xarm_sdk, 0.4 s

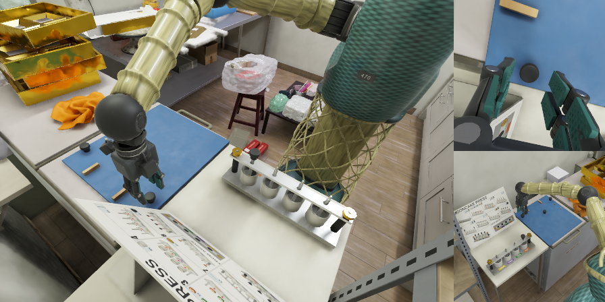R 959 -268 75, -1 0 -100, -100 -9 1, 47. Camera 1092 81 567, -56 -42 -72, -65 76 7
arm.set_servo_cartesian([958.6, -267.7, 75.1, 179.3, -0.2, -84.6])
arm.set_gripper_position(354)

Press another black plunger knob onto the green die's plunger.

arm.set_servo_cartesian([958.9, -267.9, 37.1, 179.4, -0.2, -84.6])
arm.set_gripper_position(357)
